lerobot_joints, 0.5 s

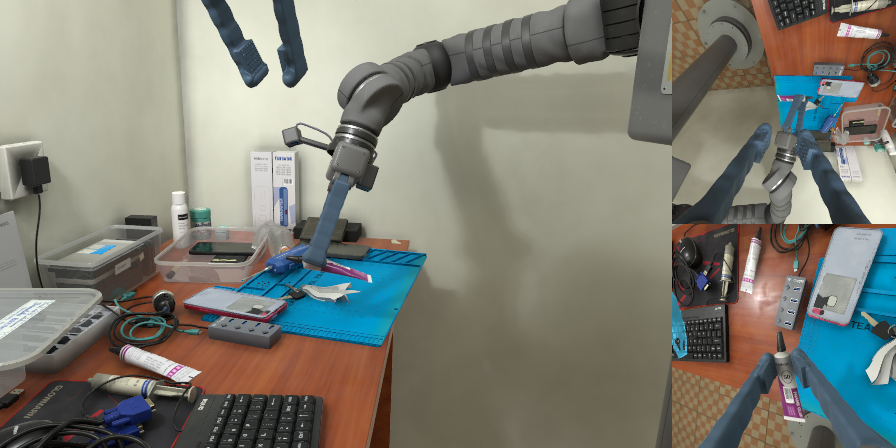R joints 74 48 -90 110 -136 68 -126, 567 -147 120, 37 28 -89, -4 -95 -31, 19. L joints 100 6 -88 33 -103 131 -140, 626 20 375, -32 -41 -85, 80 -61 -1, 32. Camera 642 593 359, -14 -96 -25, -99 14 0
{"right_j1.pos": 74.4, "right_j2.pos": 48.3, "right_j3.pos": -90.4, "right_j4.pos": 109.7, "right_j5.pos": -135.9, "right_j6.pos": 67.9, "right_j7.pos": -125.9, "right_grip.pos": 16, "left_j1.pos": 99.8, "left_j2.pos": 5.8, "left_j3.pos": -88.0, "left_j4.pos": 32.9, "left_j5.pos": -102.6, "left_j6.pos": 130.8, "left_j7.pos": -140.4, "left_grip.pos": 26}

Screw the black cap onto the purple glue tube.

{"right_j1.pos": 69.4, "right_j2.pos": 44.5, "right_j3.pos": -92.4, "right_j4.pos": 99.3, "right_j5.pos": -132.7, "right_j6.pos": 69.4, "right_j7.pos": -123.1, "right_grip.pos": 9, "left_j1.pos": 99.7, "left_j2.pos": 5.7, "left_j3.pos": -88.0, "left_j4.pos": 32.8, "left_j5.pos": -102.6, "left_j6.pos": 130.8, "left_j7.pos": -140.4, "left_grip.pos": 26}
